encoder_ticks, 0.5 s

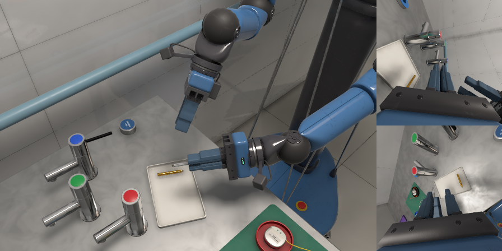R joints -19 8 110 -7 -83 -111, 574 -75 202, 58 7 -81, -62 -61 -50, 30. L joints -13 3 78 89 -28 156, 602 -12 141, 74 -65 -15, -13 -37 92, 7. Torso joints 757. Camera 947 293 777, -49 -46 -74, -69 72 1
1834,2140,3296,1970,1107,783,30,1899,2086,2931,3055,1733,3821,7,757

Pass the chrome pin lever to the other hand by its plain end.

1853,2116,3361,1981,1066,761,30,1917,2227,2645,3496,1692,3818,0,757
